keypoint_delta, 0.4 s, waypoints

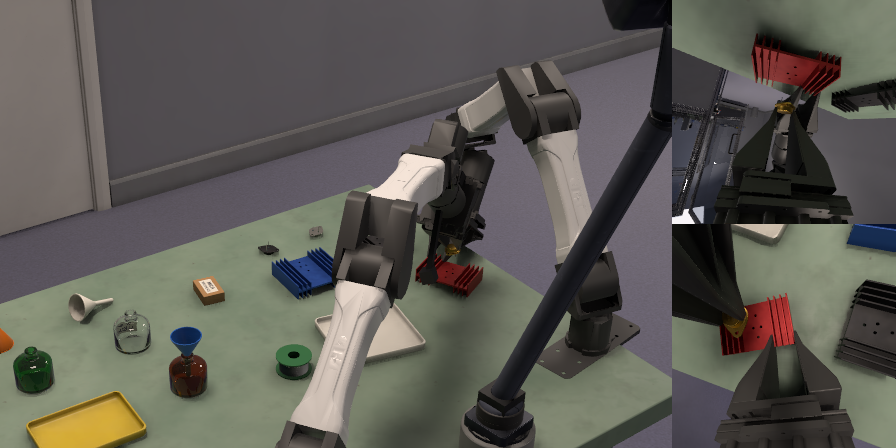R 191 976 1615, -31 76 -57, -87 2 50, 25. L 208 929 1568, 33 71 62, -89 1 47, 18. Camera 1005, 1 50 87, 100 -2 0

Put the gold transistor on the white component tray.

R500500500491500505509500495 L413479391476527470461528486
